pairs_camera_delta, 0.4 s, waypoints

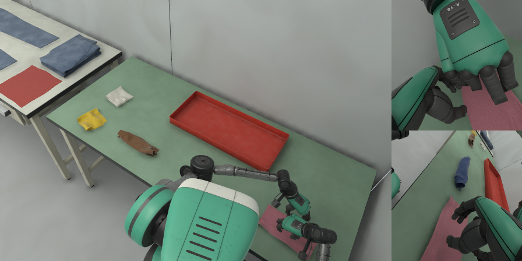R 380 426 1235, 9 54 84, -74 -53 42, 34, tips 15 22 125, 24 71 125, 6 71 125, -10 40 66, -21 39 60. L 427 373 1281, 0 64 77, -82 -44 37, 34, tips 15 -22 124, 24 -71 125, 6 -71 125, -10 -41 66, -21 -40 59. Base. Camera 1274, 3 -65 -76

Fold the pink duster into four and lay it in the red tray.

R: position x=+1 y=+3 z=+3 rotation rx=-0.5 ry=-2.1 rz=-3.2 grip=-1 thumb thumb_x=+0 thumb_y=+0 thumb_z=+0 index index_x=+0 index_y=+0 index_z=+0 middle middle_x=+0 middle_y=+0 middle_z=+0 ring ring_x=+0 ring_y=+0 ring_z=+0 little little_x=+0 little_y=+0 little_z=+0 | L: position x=+5 y=+9 z=+0 rotation rx=-0.2 ry=+2.1 rz=+3.1 grip=+1 thumb thumb_x=+0 thumb_y=+0 thumb_z=+0 index index_x=+0 index_y=+0 index_z=+0 middle middle_x=+0 middle_y=+0 middle_z=+0 ring ring_x=+0 ring_y=+0 ring_z=+0 little little_x=+0 little_y=+0 little_z=-1 | base forward=+0 left=+0 turn_left=+0.0
